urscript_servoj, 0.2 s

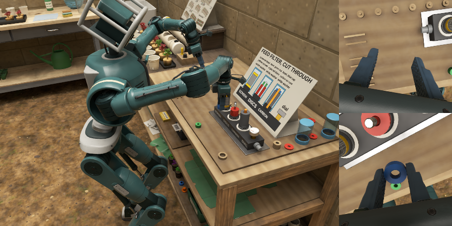R joints 108 6 -108 79 -69 79 62, 477 22 140, 0 1 -100, 10 -100 -1, 31. L joints 118 69 -95 126 -87 90 57, 406 272 235, 34 0 -94, 0 -100 0, 51. Torso joints 334. Base. Camera 306 -1074 834, -5 83 -55, 100 3 -4
servoj([1.8823, 0.1134, -1.8789, 1.3740, -1.2005, 1.3740, 1.0779]) # right
rq_move(183) # right
servoj([2.0528, 1.2034, -1.6600, 2.1980, -1.5119, 1.5756, 0.9934]) # left
rq_move(137) # left
set_torso([0.334])
set_base([0.000, 0.000, 0.0000])

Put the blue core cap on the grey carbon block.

servoj([1.8892, 0.1194, -1.8511, 1.1938, -1.1884, 1.4747, 0.8142]) # right
rq_move(197) # right
